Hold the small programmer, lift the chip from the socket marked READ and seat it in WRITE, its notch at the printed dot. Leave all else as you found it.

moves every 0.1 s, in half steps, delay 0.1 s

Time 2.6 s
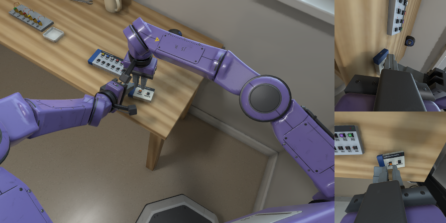C562 R497653355500600500597500475015e564587305 L489658358543548577527412540000e446566267

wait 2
L500500500
L500508500
L500518500
L500526500
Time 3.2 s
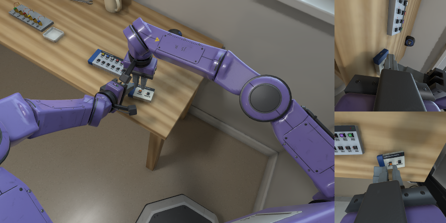C562 R497653355500600500597500475015e564587305 L489659358543548577527412540000e447567268

L500528500
L500528500
L501530498
L501532498
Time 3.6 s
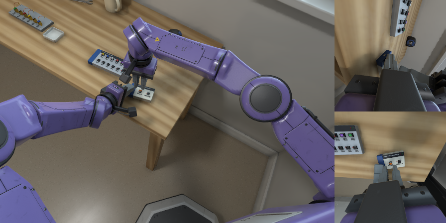C562 R497653355500600500597500475015e564587305 L489661359543547577526412539000e446569269

hold
L501530498
hold
hold
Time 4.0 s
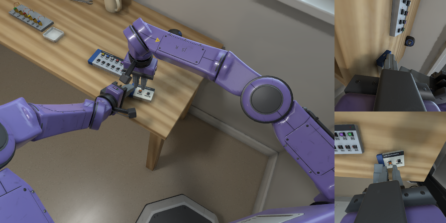C562 R497653354500600500597501475015e564587305 L489661358543545578525411537000e446570269

R499514504
R499524504498502499500
R500534506
R500534506
R500530506
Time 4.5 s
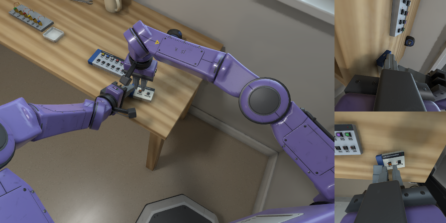C562 R497655354500600500597500474015e564589305 L489661358543545578525411537000e446570269

R499524504
hold
R499510504
hold
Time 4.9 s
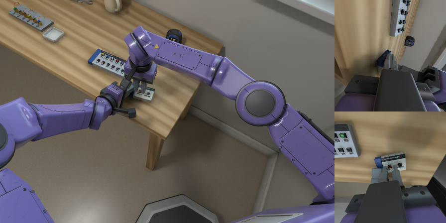C562 R498659354500600500597500474015e563591305 L489661358543545578525411537000e446570269

hold
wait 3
R498506506
R498508508
R498508508
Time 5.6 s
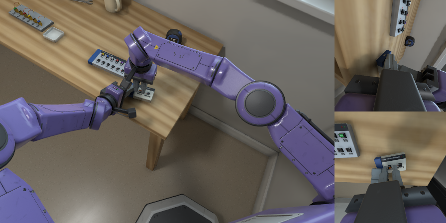C562 R498660355500600500597500474015e563592305 L489661358543545578525411537000e446570269

hold
hold
hold
R498508506
R498514506
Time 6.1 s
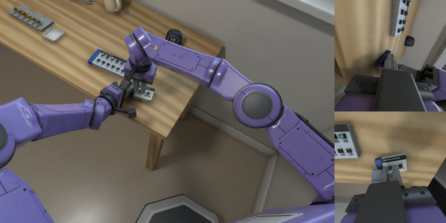C562 R497660355500600500597500474015e562592304 L489661358543545578525411537000e446570269

R498516506
hold
R499508504
hold
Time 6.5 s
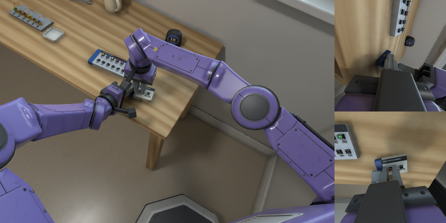C562 R497662355500600500597500474015e562594304 L489661358543545578525411537000e446570269

R499504504500500500485
hold
hold
hold
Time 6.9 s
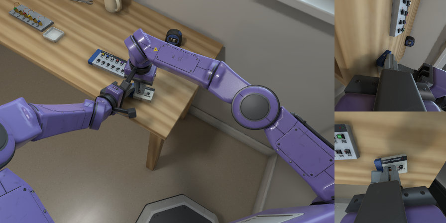C562 R497662355500600500597500474009e562593304 L489661359543545578525411537000e446570269

hold
R499508504
R499512504
R499516504
R499516504
R499518504
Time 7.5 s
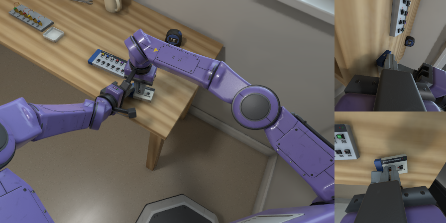C562 R497662355500600500597501474009e562594304 L489661359543545578525411537000e446570269

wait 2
R499510504
R499506504 L501532498
R499502504
R499500504
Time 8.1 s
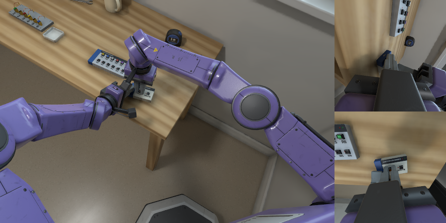C562 R497662355500600500597500474009e562594304 L489661359543545578525411537000e446570269

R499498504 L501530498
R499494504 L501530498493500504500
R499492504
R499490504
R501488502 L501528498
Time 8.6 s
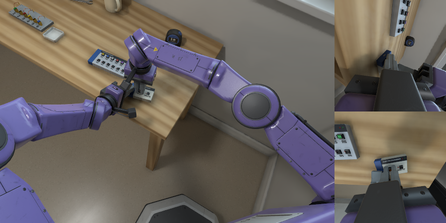C562 R497662355500600500597500474009e562593304 L489661359543545578525411537000e446570269

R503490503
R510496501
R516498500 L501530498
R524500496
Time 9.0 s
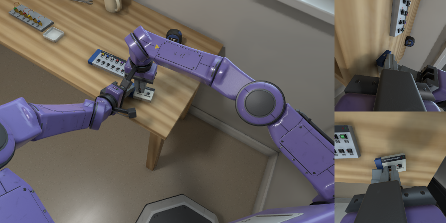C562 R498659355500600500597500474009e565589306 L489661359543545578525411537000e446570269

R526502495
R528506495
R524506496
R519510499
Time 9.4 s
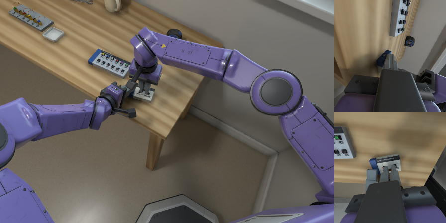C562 R503659354500600501597501474009e572584310 L489661359543545578525411537000e446570269

R510510501
R506512502
R501512502
R501510504
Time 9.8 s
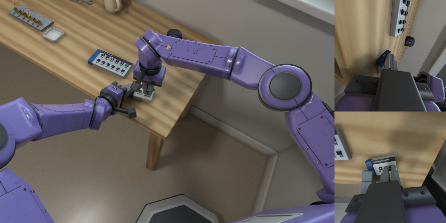C562 R505660353500600500597500474009e574584310 L489661359543545578525411537000e446570269

hold
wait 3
R498508506
R498510506
R498514506
